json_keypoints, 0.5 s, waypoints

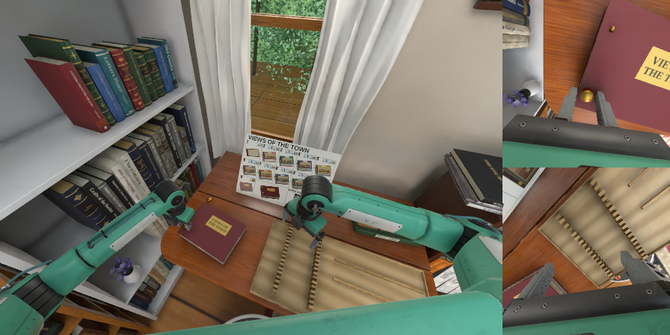R 411 -178 183, 1 1 -100, -84 -54 -1, 110. L 532 237 66, 0 1 -100, -46 -89 0, 31. Base. Head -6 45. Camera 137 20 774, 70 -9 -71, -10 -99 2
{"right": {"points": [410.0, -179.5, 303.4, 465.5, -143.2, 184.1, 356.1, -213.4, 182.7]}, "left": {"points": [532.1, 236.4, 185.5, 520.2, 214.5, 65.4, 543.5, 259.6, 65.6]}, "base": [0.0, 0.0, 0.000], "head": [-0.104, 0.787]}

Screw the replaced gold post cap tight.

{"right": {"points": [410.2, -179.7, 303.3, 465.7, -143.3, 184.1, 356.3, -213.5, 182.6]}, "left": {"points": [532.4, 234.7, 185.3, 546.7, 215.2, 65.0, 516.0, 255.6, 65.5]}, "base": [-0.1, 0.0, 0.000], "head": [-0.105, 0.790]}
